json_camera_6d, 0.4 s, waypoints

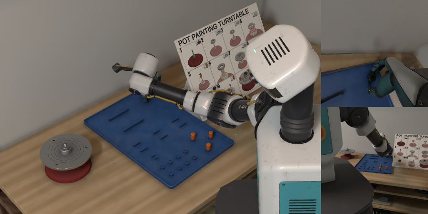R -54 -47 1942, 0 79 62, 7 -62 78, 45, tips 15 17 124, 24 77 125, 6 77 125, -10 40 66, -21 39 59. Base. Camera 1930, 0 -79 -62
{"arm": {"position": [-0.054, -0.047, 1.942], "rotation": [-0.997, -0.044, 0.057, 0.072, -0.618, 0.783], "gripper": 0.045, "thumb": [0.015, 0.017, 0.124], "index": [0.024, 0.077, 0.125], "middle": [0.006, 0.077, 0.125], "ring": [-0.010, 0.040, 0.066], "little": [-0.021, 0.039, 0.059]}, "base": [0.000, 0.000, 0.000]}

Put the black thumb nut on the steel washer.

{"arm": {"position": [-0.054, -0.048, 1.946], "rotation": [-0.997, -0.044, 0.057, 0.072, -0.616, 0.784], "gripper": 0.045, "thumb": [0.015, 0.017, 0.124], "index": [0.024, 0.077, 0.125], "middle": [0.006, 0.077, 0.125], "ring": [-0.010, 0.040, 0.066], "little": [-0.021, 0.039, 0.059]}, "base": [0.000, 0.000, 0.000]}
